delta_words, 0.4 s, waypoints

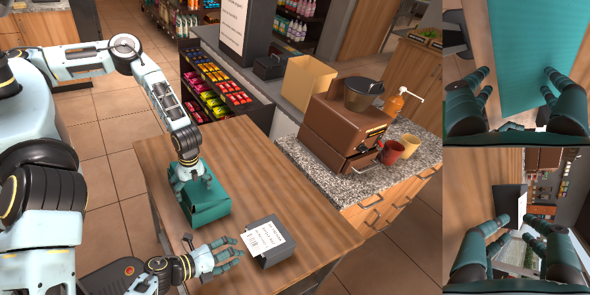R 78 710 356, 87 26 42, 23 -97 11, 19, tips 19 -18 131, 19 18 131, -19 18 131, -19 -18 131. L -58 685 557, 4 100 3, 88 -5 47, 86, tips 18 52 131, 19 -50 131, -19 -50 131, -19 51 130. Base. Camera 792, 4 66 75, 100 -6 0

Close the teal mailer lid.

R right 1 close 1t500501500i500499500m500500500r500500500 L left 15 up 4 near 5 tipnear 1 tipleft 2 close 18t500490501i500512501m500513501r500485502 B500500500
